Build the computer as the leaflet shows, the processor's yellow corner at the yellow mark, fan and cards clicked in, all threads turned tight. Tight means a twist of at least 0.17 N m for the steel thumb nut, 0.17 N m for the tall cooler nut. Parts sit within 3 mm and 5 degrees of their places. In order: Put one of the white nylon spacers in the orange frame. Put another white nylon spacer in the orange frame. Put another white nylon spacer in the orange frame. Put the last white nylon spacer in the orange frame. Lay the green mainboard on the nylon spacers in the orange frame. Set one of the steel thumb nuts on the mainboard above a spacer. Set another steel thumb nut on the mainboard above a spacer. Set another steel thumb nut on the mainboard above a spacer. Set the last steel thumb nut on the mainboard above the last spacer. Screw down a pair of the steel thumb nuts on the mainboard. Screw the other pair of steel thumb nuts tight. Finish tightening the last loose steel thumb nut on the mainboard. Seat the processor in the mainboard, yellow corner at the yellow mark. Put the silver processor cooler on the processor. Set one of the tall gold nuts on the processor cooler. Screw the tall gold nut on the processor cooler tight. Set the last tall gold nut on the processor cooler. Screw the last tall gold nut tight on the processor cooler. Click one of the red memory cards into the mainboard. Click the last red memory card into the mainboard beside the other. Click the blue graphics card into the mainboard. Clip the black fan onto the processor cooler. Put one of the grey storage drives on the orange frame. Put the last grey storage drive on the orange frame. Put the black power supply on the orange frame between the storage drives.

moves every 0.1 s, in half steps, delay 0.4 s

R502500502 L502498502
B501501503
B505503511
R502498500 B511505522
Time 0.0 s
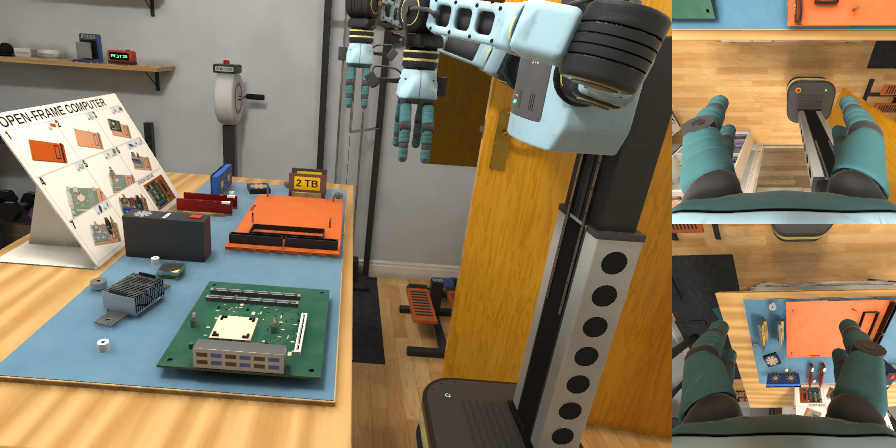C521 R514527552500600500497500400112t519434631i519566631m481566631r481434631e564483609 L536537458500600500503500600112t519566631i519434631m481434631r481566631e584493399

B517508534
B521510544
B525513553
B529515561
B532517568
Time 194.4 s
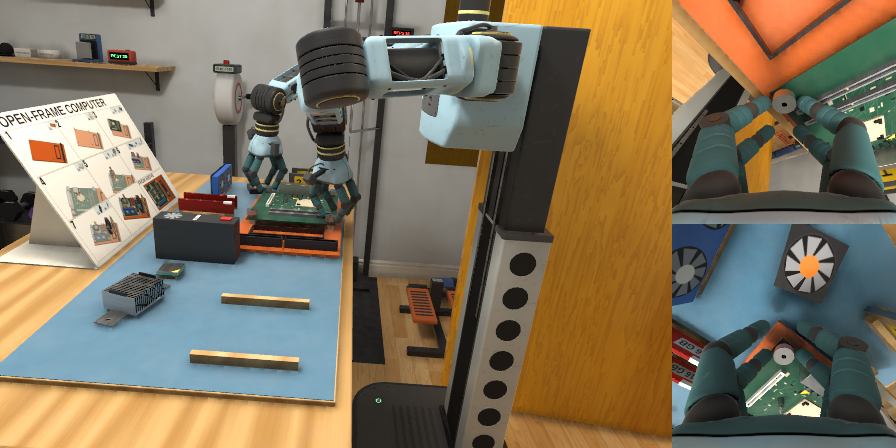C521 R456584548494600506574500568027t519478631i519521631m481522631r481478631e505501600 L504584498511598518415500553026t519521630i519479631m481481630r481519630e501505417

R506498478498346500500 L483498493500346500500
R509498481498356500500t500505500i500496500m500495500r500504500 L487498489502354500500t500494500i500504500m500505500r500495500
R511500485498374502500 L491498489502374502500
Rt500505500i500496500m500495500r500504500 Lt500494500m500505500r500495500
R502498498500490500500t500505500i500496500m500501500r500504500e498496496 L502500500500490502500t500498499i500501500m500501500r500499500
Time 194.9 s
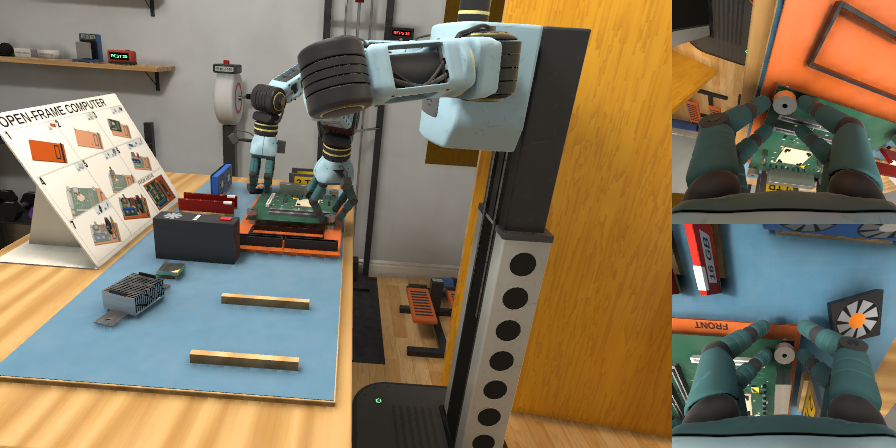C521 R455584544492600500495500600027t519478631i519521631m481522631r481478631e505501600 L501584499494598519405500469027t519521631i519478631m481479631r481521631e502508415

R496498506500558500500t500503500i500496500m500501500r500504500e496492494 L507500508500558500500t500495498i500505499m500505498r500495498
R495498514500608500500t500501500i500499500m500497499r500501500 L513500511500608500500t500492496i500510496m500509496r500491496e501470488
R495498518500636500500t500503499i500495498m500491498r500506498 L517500511500636500500t500490496i500512495m500512495r500488495e501464486
R498498522500650500500t500506497i500491496m500486495r500511495 L519498509500648500500i500512496r500492497
R502498524500654500500t500507497i500489496m500485495r500513495 L520498505500652500500m500504499
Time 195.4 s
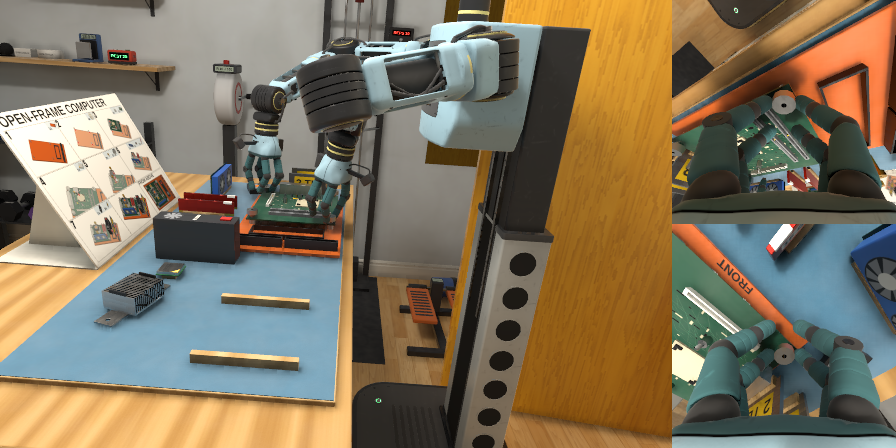C521 R456584542494600494432500573016t519485631i519516631m481520631r481482631e505502600 L499584497482598511447500415021t519518632i519481631m481483631r481517631e502513417

R508498522502654500500i500492497 L522498500502654500500i500511497
R511498519502644500500t500502499i500496498 L522498498502644500500
R513498515502626500500 L518498495502626500500
R511498511502592500500 Lt500495499i500506499r500499500
R508498505500554500500i500499500 L506498500500510500500t499500500i500500499m500500499r500500499
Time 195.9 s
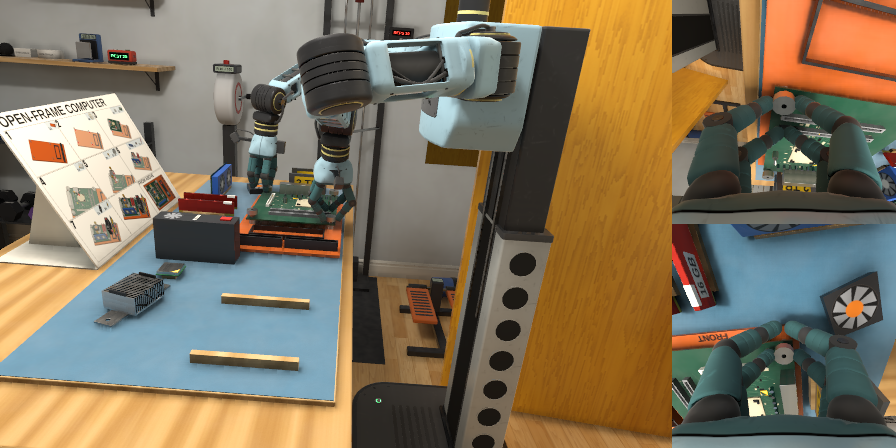C521 R455584545492600500512501599002t519491629i519508628m481517631r481482631e505501600 L501584499497598520401500485019t519517631i519482630m481493627r481507627e502507415

L498498504500442500500t500502500i500498500m500498500r500502500e503500492
L490498505500392500500t500504499i500496499m500495500r500504500
L486498503500364500500i500496500
L482500499500352500500t500502500i500499500
L484500495500346500500i500501500m500499500
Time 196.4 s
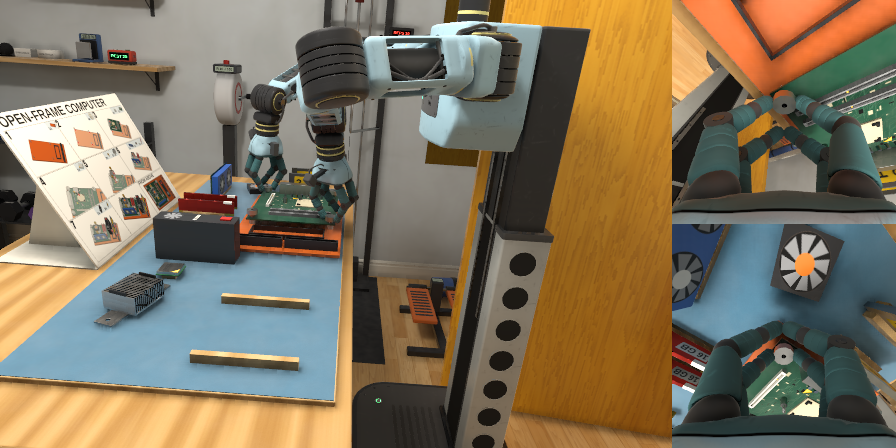C521 R457584548495600507580500560000t519492628i519506627m481517631r481482631e505501600 L504584498512598517417500555020t519518631i519482631m481493628r481507627e501505416

L483500493500344500500t500499500i500501500m500496501r500505501e497524510
L487498491500354502500t499496501i500503501m500498504r500503504
L489498491500374502500t499496500i500503500m500498503
L496498494500424502500t500495500i500504500
L500500500500490500500t500499500i500501500m500499501r500501501
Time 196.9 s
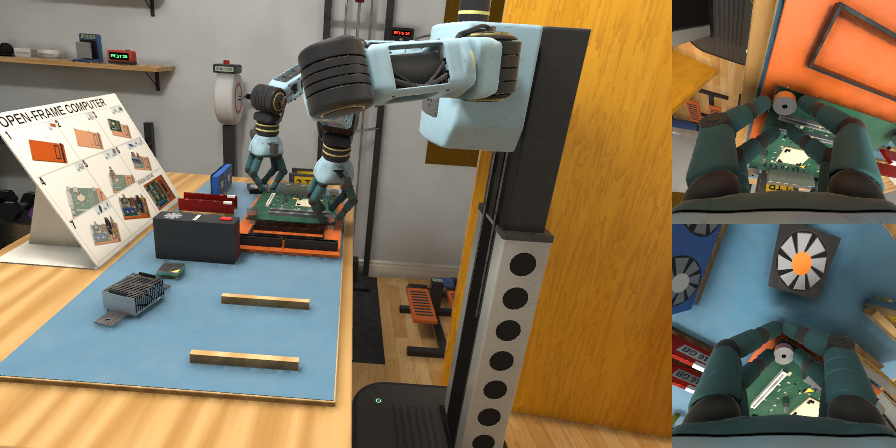C521 R457584548495600507582500557000t519492628i519506627m481517631r481482631e505501600 L501584498492598519409501458027t519522631i519479630m481488628r481511628e503508415

L506500506500558500500t500496499i500505499m500504499r500496498
L513500509500608500500t500493498i500510497m500509497r500491496
L517498509502636500500t500491496i500513495m500512495r500488495
L521498509502648500500m500509496r500491496
L520498505502654500500t500490497i500513496m500506498r500494498e498464496
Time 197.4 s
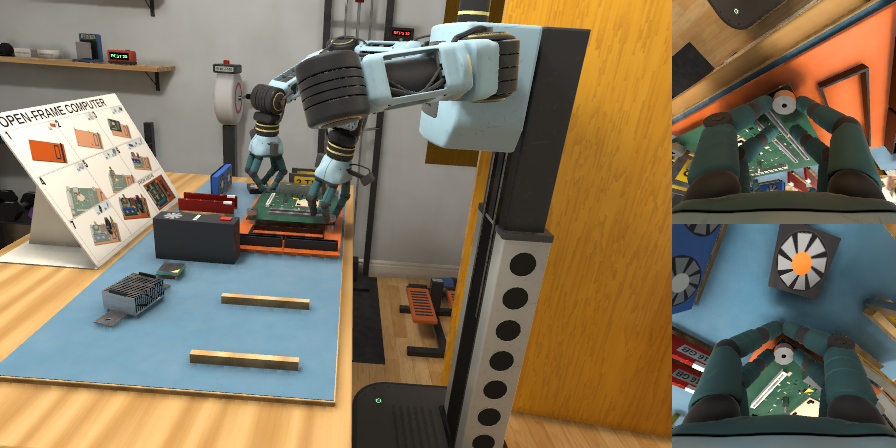C521 R457584548495600507582500557000t519492628i519506627m481517631r481482631e505502600 L499584497483598511447500415021t519519631i519481631m481486631r481515631e502512417

L522498500502654502500m500505498
L520498497502644502500t500495499i500506498m500502499r500498499
L518498495500626500500t500500499i500500499m500500499r500500499
L514498495500592500500t500502500i500498500m500498500r500502500
L510498497500554500500t500504500i500496500m500496500r500504500
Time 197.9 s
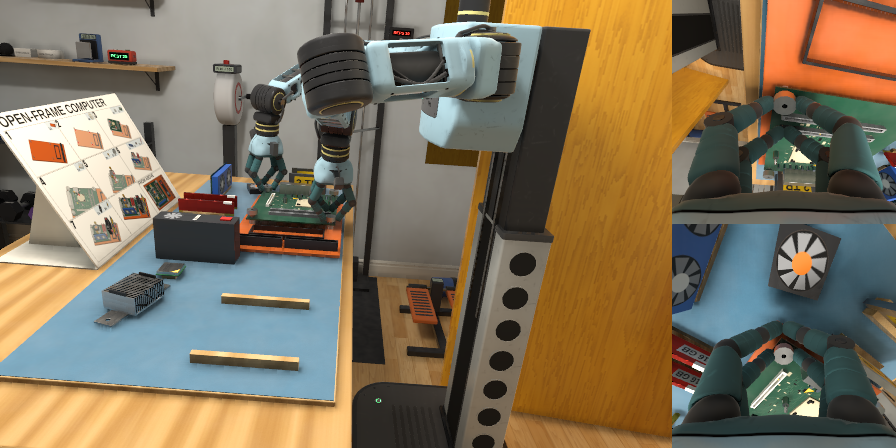C521 R457584548495600507582500557000t519492628i519506627m481517631r481482631e505502600 L502584499500598521400501497019t519518631i519483631m481494628r481506628e502507415

Lt500503500
hold
Li500500499m500495501r500505501
Lt500499500i500501500m500492502r500508502
L500500500500496500500i500500501m500491502r500509502
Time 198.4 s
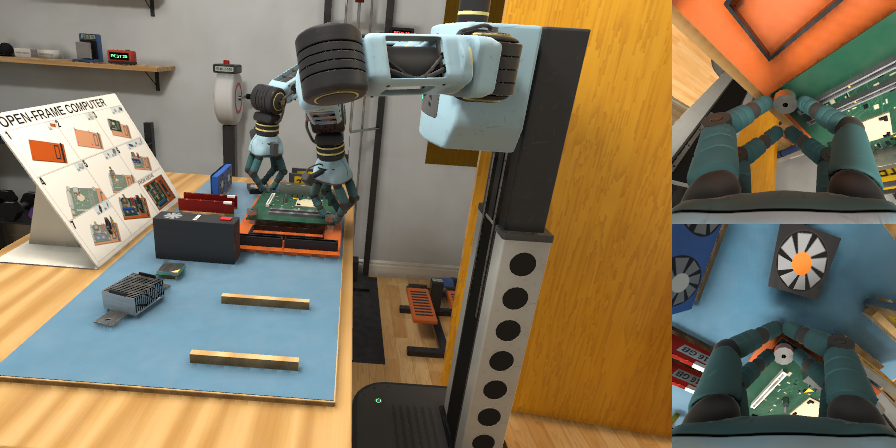C521 R457584548495600507582500557000t519492628i519506627m481517631r481482631e505502600 L505584498513598516421500562024t519521631i519481631m481492628r481508628e501504417

L498500504500470500500i500499501m500493502r500507502
L494500506500440502500m500495501r500505501
L490500507500402502500m500497501r500503501
L486500505500374500500e505506492
L484498501500356500500e504510496
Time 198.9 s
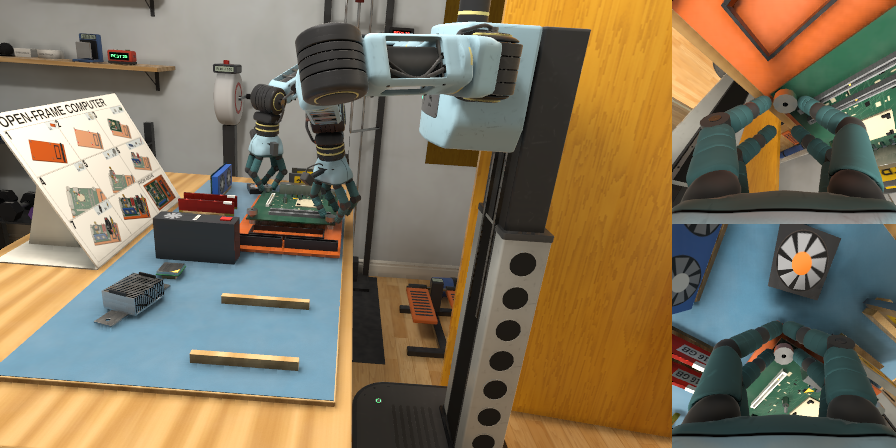C521 R457584548495600507582500557000t519492628i519506627m481517631r481482631e505502600 L505584498513598516423500563026t519522631i519479631m481482630r481517630e501504417

Re498494496 L484498499500348500500
L484498495500344500500
L485500491502348500500t500495500i500505500m500505500r500495500
L487500489502364502500
L493500490502394502500t500495500i500505500m500505500r500495500
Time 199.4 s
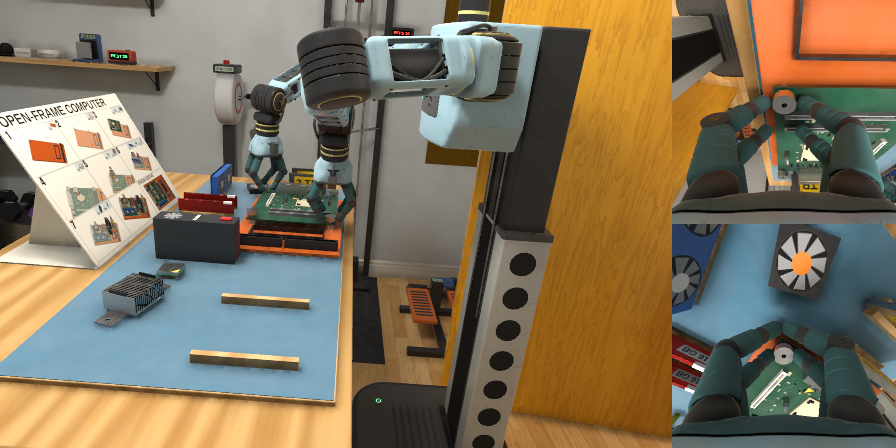C521 R457584548495600507582500557000t519492628i519506627m481517631r481482631e505501600 L502584499498598520400500491027t519521631i519478631m481479631r481521631e502505416

L500498496500456502500t500499500i500502500m500501500r500499500
L504500504500524500500t500496498i500507497m500505498r500496498
L511498509500586500500t500493497i500511495m500509496r500491496
L515500511500624500500t500491497i500514495m500511496r500489496
L519498509500644500500t500491497i500512496
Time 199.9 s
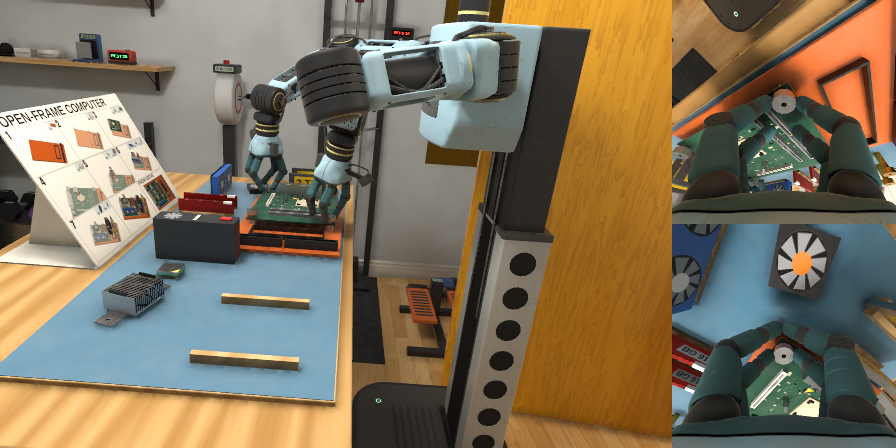C521 R457584548495600507582500557000t519492628i519506627m481517631r481482631e505501600 L498584497482598511449500414021t519518631i519481632m481483631r481517631e502511417

L521498507500652500500t500491497i500513496e498464498
L520498503500654500500i500512496
L520498499500652500500
L518496495502634500500
L516498495502606500500t500493498i500510497
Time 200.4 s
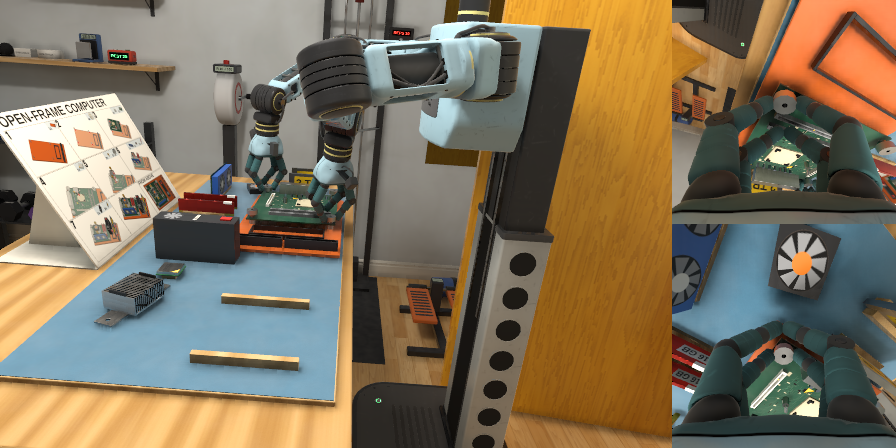C521 R457584548495600507582500557000t519492628i519506627m481517631r481482631e505501600 L500584499491598518411500455019t519518631i519483631m481493627r481507627e502508416

L508498497500542500500t500498500i500503499m500501500r500499500
L500498502500476500500t500501500i500499500m500499500r500501500e500494500
L492498505500414500500t500503500i500497500m500497500r500503500
L486498503500376500500t500504500i500497500m500496500r500504500
L484500501500354500500t500503500
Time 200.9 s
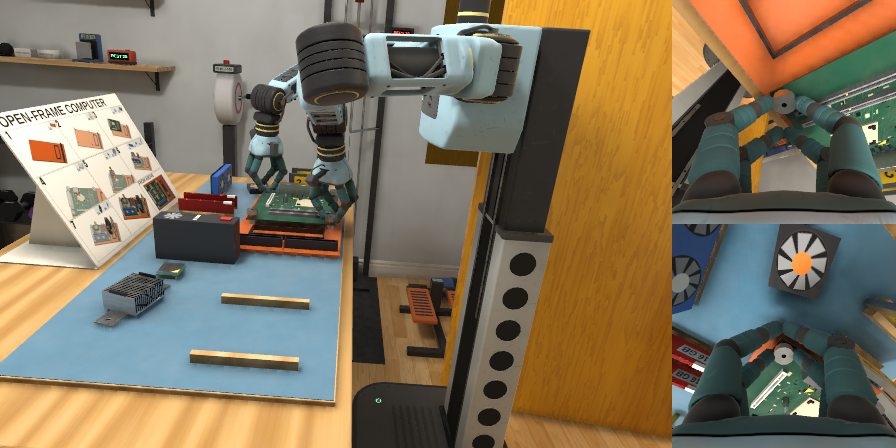C521 R457584548495600507582500557000t519492628i519506627m481517631r481482631e505501600 L504584498512598518416500555019t519518631i519483631m481493627r481507627e501504417

L482500499500350502500t500495500i500506500m500495504r500505504
L484500497500364502500t500495500i500506500m500496503
L490498497502392502500t500495500
L498498498502456500500t500499499r500501500
L504498502500524500500t500496498i500508497m500505498r500495498
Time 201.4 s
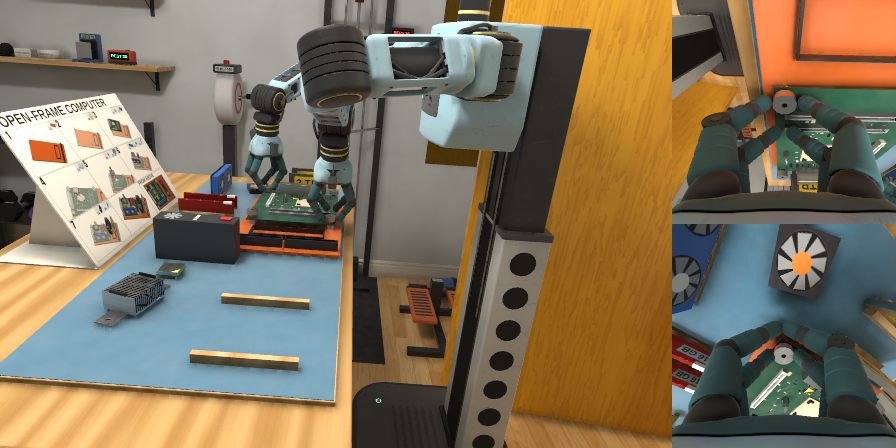C521 R457584548495600507582500557000t519492628i519506627m481517631r481482631e505501599 L502584499501598520400500501026t519522631i519479631m481490628r481510628e502504416

L512500503500586500500t500492497i500513494m500510496r500490495
L518500505500624500500t500491497i500515494m500511495r500489495e498474500
L520498501500644500500m500508497e496470502
L520498499500650500500e493476511
L518498497500636500500r500496499e491480515
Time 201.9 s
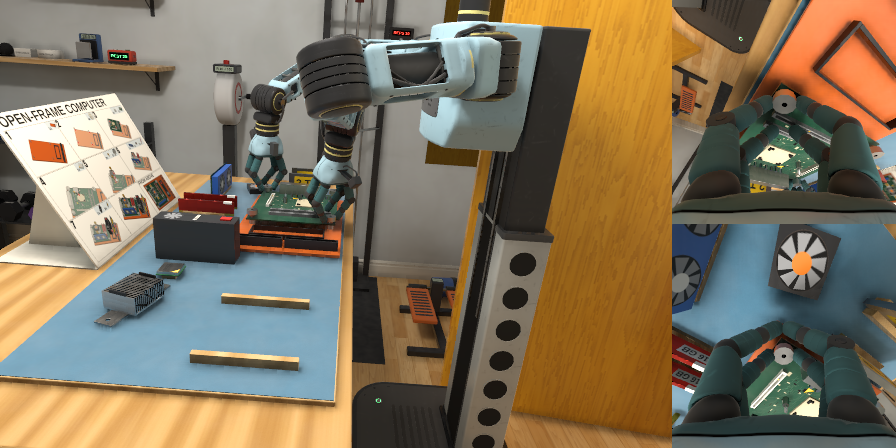C521 R457584548495600507582500557000t519492628i519506627m481517631r481482631e505501599 L500584498490598518413500451019t519518631i519483632m481488630r481512630e502508416

L516498495502614500500
L510498495502574500500
hold
L504498500
hold
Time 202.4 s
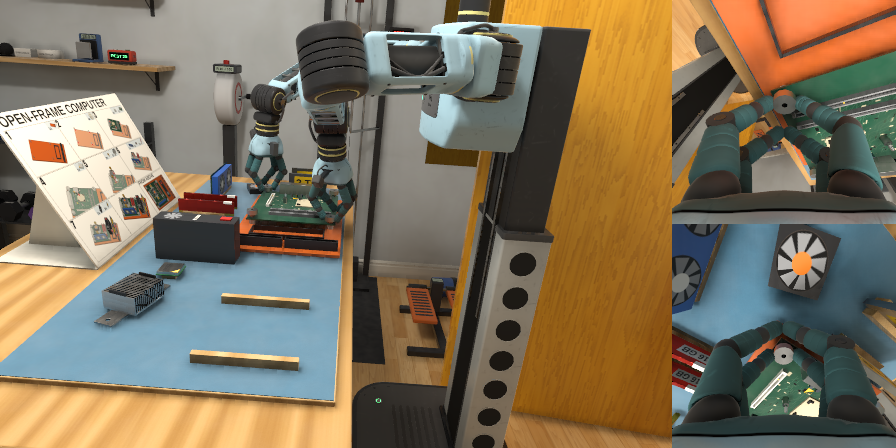C521 R457584548495600507582500557000t519492628i519506627m481517631r481482631e505501600 L504584498509598518410500544018t519518630i519483631m481494628r481507628e501503417

hold
Lt499494498i500511496m500503498
L502498500500496500500t500498500i500504499m500501500r500499500
L502498500500494500500t500501500i500499500m500499500r500501500
L502498500500494500500t500503500i500497500m500497500r500503500
Lt500504500i500496500m500496500r500505500
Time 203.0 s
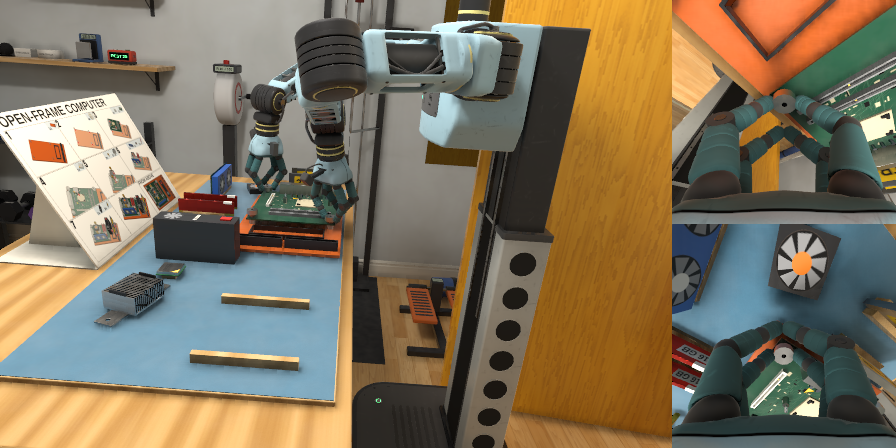C521 R457584548495600507582500557000t519492628i519506627m481517631r481482631e505501599 L505584498513598516423500564018t519518630i519483631m481494628r481507628e500502418

L500500502500492500500r500504500
L498500502498470500500t500501500m500493501r500508501
L494500504498442500500m500491502r500508502
L492500505500410502500t499499500m500491502r500508502
L488500503500386502500t499500500m500493502r500506502
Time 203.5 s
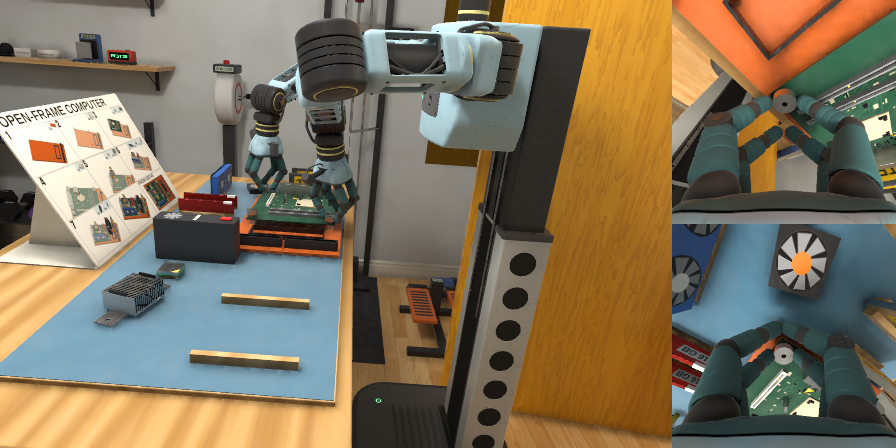C521 R457584548495600507582500557000t519492628i519506627m481517631r481482631e505500599 L505584498513598517421500562025t519521631i519480632m481490628r481510628e501502418

L486498501500370500500r500504501e505514490
L486498499502364500500e502512498
L486498495502362500500r500502500e500518506
L487498493502364502500m500499500
L489500493500378500500
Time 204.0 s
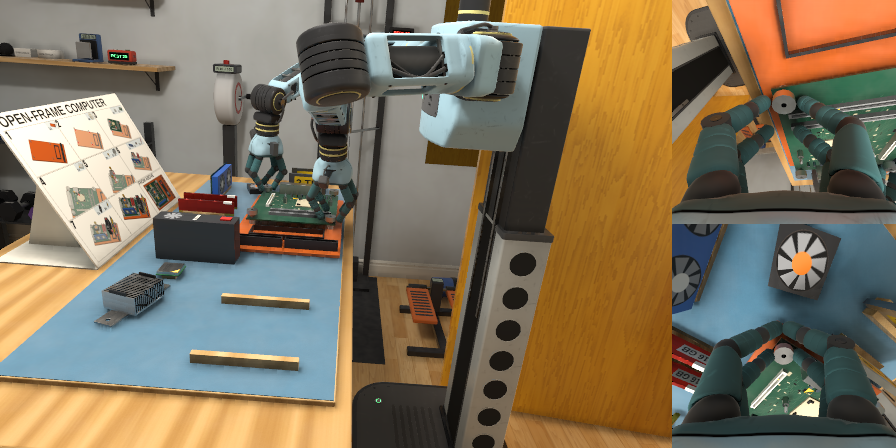C521 R457584548495600507582500557000t519492628i519506627m481517631r481482631e505501599 L503584499504598520402500522027t519522631i519478632m481481630r481519630e501504416

L491500493500400500500
L496500494500434500500
hold
hold
hold
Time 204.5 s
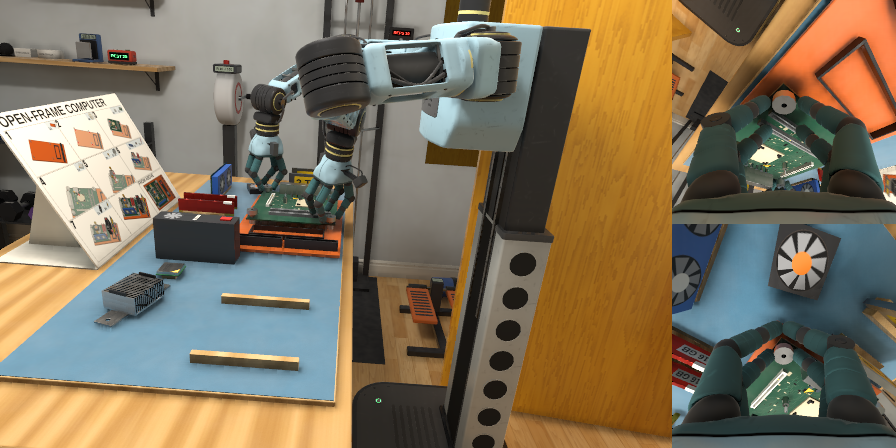C521 R457584548495600507582500557000t519492628i519506627m481517631r481482631e505501600 L499584498485598514431500427027t518522631i519478632m481479631r481522631e501508417

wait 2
L502498500500498502500t500496500i500506499m500504500r500491500
L500498502500494502500
Lt500496500i500506499m500504500r500496500
L500498502500498500500t500496500i500501500m500504500r500496500
Lt500501500m500504500
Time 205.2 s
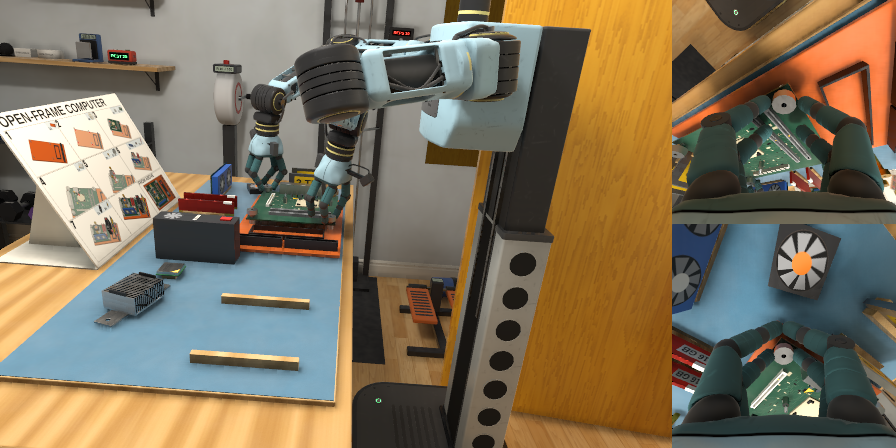C521 R457584548495600507582500557000t519492628i519506627m481517631r481482631e505501599 L498584497482598511448500414027t518522631i519478632m481478631r481522631e501510418

L502500500500506500500t500501500m500504500
L504500504500528500500t500493498i500511497m500509497r500491497
L506500506500554500500t500479491i500530485m500526486r500474485
L509498507500574500500t500469482i500543469m500538471r500461470
L511498507500578500500t500467480i500545465m500535471r500466470
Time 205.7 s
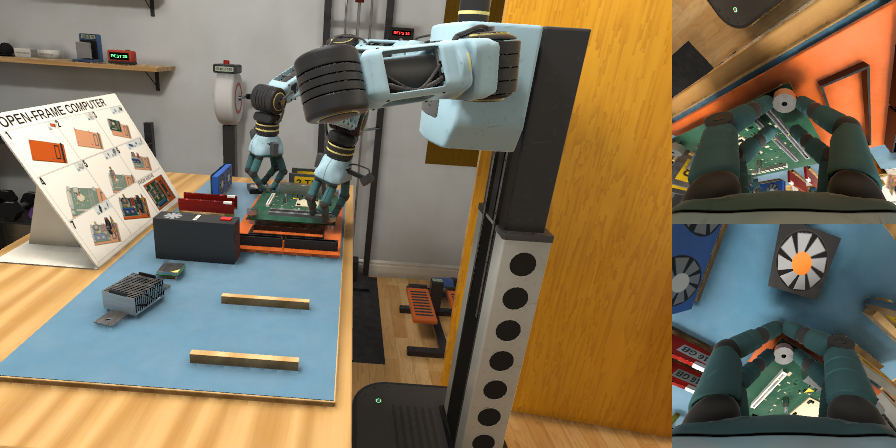C521 R457584548495600507582500557000t519492628i519506627m481517631r481482631e505501599 L498584497482598510450500413020t518518631i519482631m481483631r481514631e501510418

L508498505500556500500t500468481m500533473r500467472
L506498502500532500500i500546464m500533472r500467471
hold
L504498500t499468481
hold
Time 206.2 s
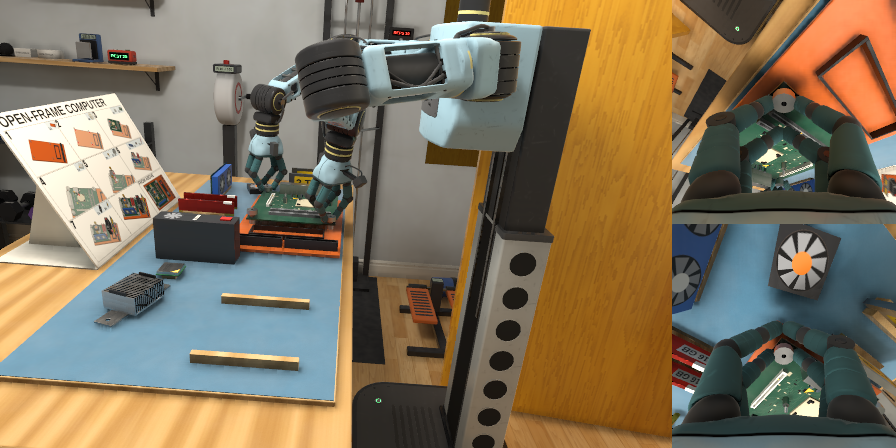C521 R457584548495600507582500557000t519492628i519506627m481517631r481482631e505501600 L499584498487598516423500436016t519516630i519484631m481494627r481504627e502508417

hold
L506498500500518500500e498488504
L508498501500534500500
L508498501500548500500
L508498501500550502500
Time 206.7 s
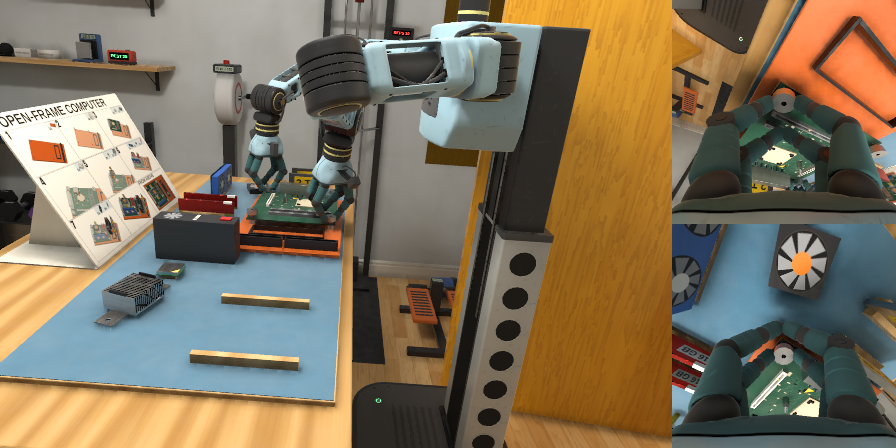C521 R457584548495600507582500557000t519492628i519506627m481517631r481482631e505501600 L500584499489598518415500447016t520516630i519484631m481494627r481504627e502507416

L508498501500536502500
hold
hold
hold
hold
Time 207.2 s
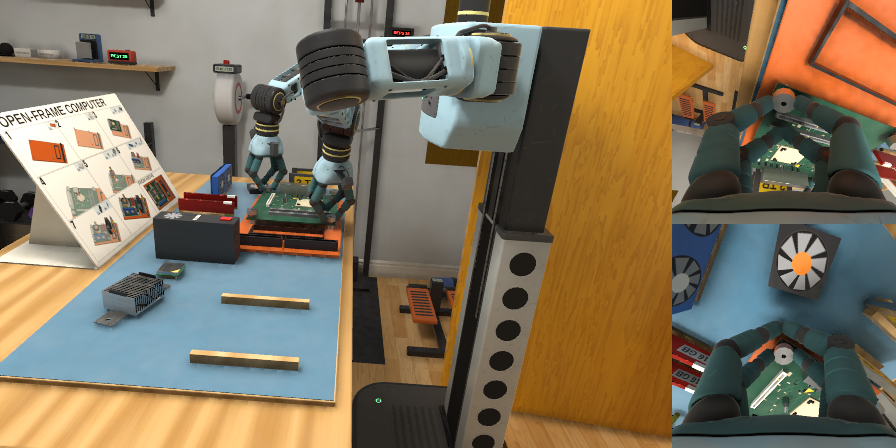C521 R457584548495600507582500557000t519492628i519506627m481517631r481482631e505501600 L500584499493598520407500463016t519516630i519484631m481494627r481504627e502505416

L504498500498512500500
L506498500498524500500
L506498500500532500500i501546463
L508498499500532500500
L506498500500524500500
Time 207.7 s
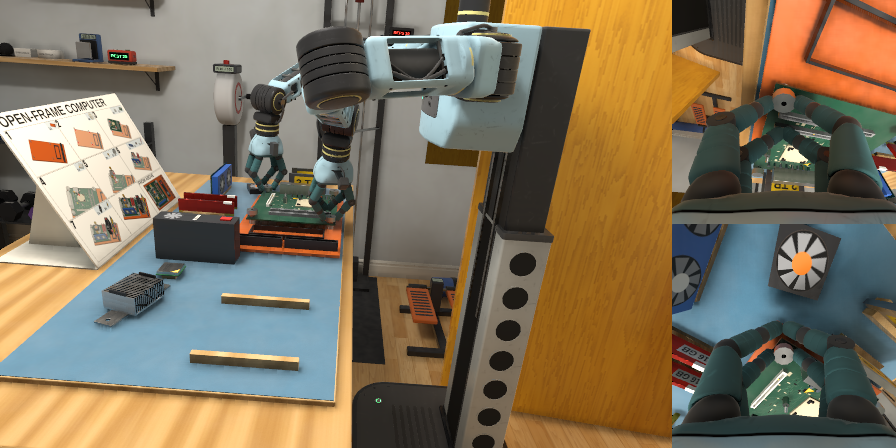C521 R457584548495600507582500557000t519492628i519506627m481517631r481482631e505501600 L501584499494598521403500474016t520516630i519484631m481494627r481504627e502505416

hold
Lt498469482i501546463
Li501546463
Li502546463
Li502546463
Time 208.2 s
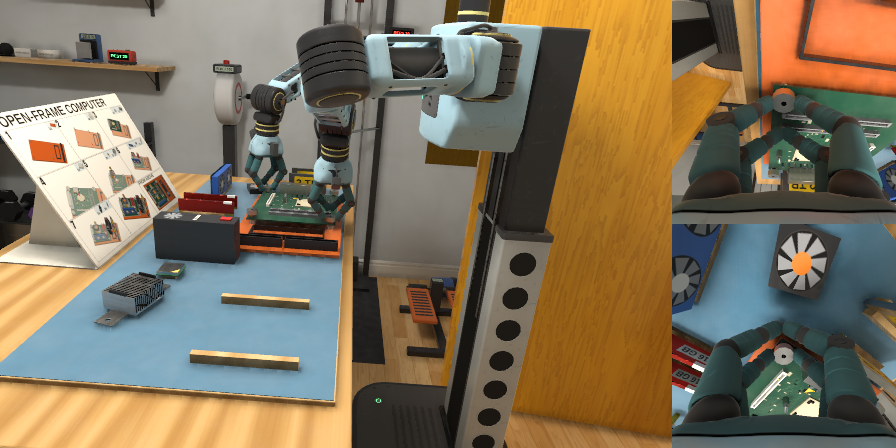C521 R457584548495600507582500557000t519492628i519506627m481517631r481482631e505501600 L502584499498598521400500491016t520516630i519484631m481494627r481504627e502504416

Li502546463
Rm500488495 Lt500475488i501538475m500527481r500473480
Rt500496501i500503501m500492497r500508497 Lt500491497i501515494m500510495r500490495
Rt500490502i500511503m500500499r500500499 Lt500501500i500499500m500499500r500501500
Rt500486502i500517503m500506500r500495500 Lt499503500i500497500m500497500r500503500
Rt500488502i500515503m500507500r500494500 Lt499505500i500495500m500496500r500505500
Rt500493501 Lt500507500i500494500m500489502r500512502
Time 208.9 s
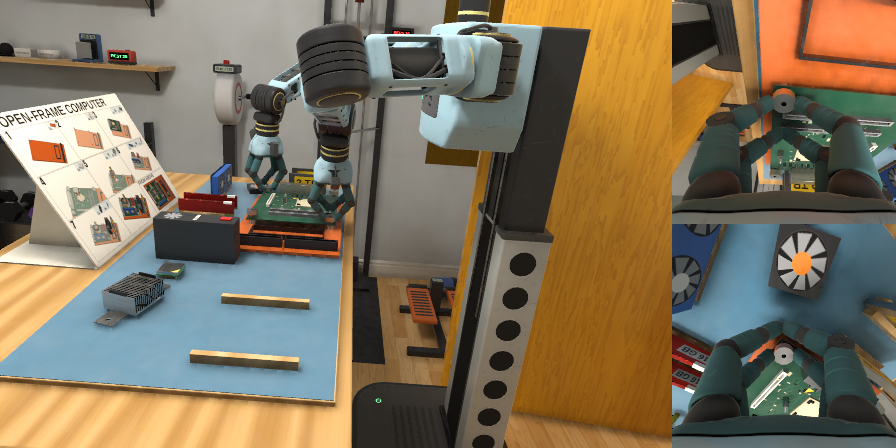C521 R457584548495600507582500557000t519492628i519506627m481517631r481482631e505501600 L502584499499598521400500493016t519516630i519484631m481494627r481504627e502504416

Lm500488503r500514503
Rm500501500r500499500 Lt500501501i500498500m500489503r500512503
R502494500 L502496498m500493502r500508502
R502478500500506500500 L499476488m500496501
R502460498500514500500 L494456472498500500500r500503501
